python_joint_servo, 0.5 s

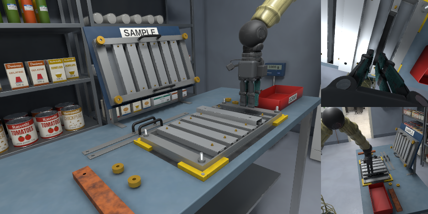R joints 142 32 19 118 -57 -44 65, 646 -265 79, 0 0 -100, -35 -94 -1, 16. Torso joints 608. Base. Camera 577 499 295, 48 -83 -29, -87 -48 -8
arm.servo_j([2.483, 0.559, 0.325, 2.064, -1.003, -0.775, 1.132])
arm.gripper.move(0.016)
torso.move(0.608)
base.move(0.000, 0.000, 0.000)

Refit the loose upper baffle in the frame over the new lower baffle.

arm.servo_j([2.452, 0.470, 0.440, 1.984, -0.906, -0.835, 1.152])
arm.gripper.move(0.046)
base.move(0.000, 0.000, -0.001)
